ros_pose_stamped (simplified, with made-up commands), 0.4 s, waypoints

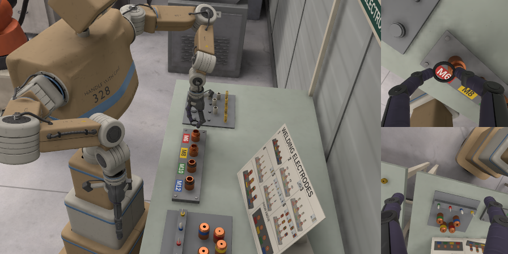R 318 -343 275, 0 0 -100, -50 87 0, 126, tips 0 -74 146, 0 74 147. L 284 313 91, 0 0 -100, 87 -50 0, 31, tips 0 23 146, 0 -24 146. Base. Camera 758 -942 1245, -27 70 -66, 92 39 4
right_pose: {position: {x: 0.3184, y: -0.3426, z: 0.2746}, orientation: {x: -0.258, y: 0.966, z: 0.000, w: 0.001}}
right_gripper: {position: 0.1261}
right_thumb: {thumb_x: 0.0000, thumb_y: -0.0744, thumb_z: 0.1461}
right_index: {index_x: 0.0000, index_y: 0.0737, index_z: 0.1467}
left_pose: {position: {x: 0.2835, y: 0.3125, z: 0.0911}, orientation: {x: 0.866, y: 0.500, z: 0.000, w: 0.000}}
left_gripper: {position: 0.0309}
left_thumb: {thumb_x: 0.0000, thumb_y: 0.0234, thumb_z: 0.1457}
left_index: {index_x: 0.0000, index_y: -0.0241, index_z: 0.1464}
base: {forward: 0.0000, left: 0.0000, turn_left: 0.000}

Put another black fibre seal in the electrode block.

right_pose: {position: {x: 0.3182, y: -0.3430, z: 0.2746}, orientation: {x: -0.258, y: 0.966, z: 0.000, w: 0.001}}
right_index: {index_x: 0.0000, index_y: 0.0736, index_z: 0.1468}
left_pose: {position: {x: 0.3174, y: 0.2268, z: 0.0926}, orientation: {x: 0.866, y: 0.500, z: -0.001, w: 0.002}}
left_gripper: {position: 0.0157}
left_thumb: {thumb_x: 0.0000, thumb_y: 0.0094, thumb_z: 0.1407}
left_index: {index_x: 0.0000, index_y: -0.0020, index_z: 0.1384}
base: {forward: 0.0002, left: -0.0001, turn_left: 0.000}
